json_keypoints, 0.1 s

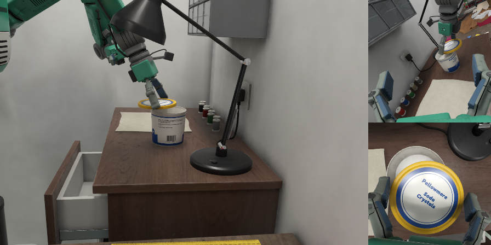R 584 -78 981, 43 -11 -89, -30 -96 -2, 110. L 498 200 1098, 45 -89 -7, -86 -41 -31, 116. Camera 472 -1050 1186, 18 95 -26, 98 -18 4
{"right": {"points": [531.8, -64.6, 1088.1, 602.8, -16.1, 982.1, 564.4, -140.5, 979.5]}, "left": {"points": [443.4, 307.0, 1106.1, 439.7, 172.3, 1076.6, 556.2, 228.6, 1118.5]}}

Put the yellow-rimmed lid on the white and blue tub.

{"right": {"points": [547.9, -59.0, 1075.8, 622.7, -13.0, 974.1, 587.8, -128.5, 967.9]}, "left": {"points": [443.9, 307.1, 1105.8, 440.2, 172.5, 1076.3, 556.6, 228.7, 1118.3]}}
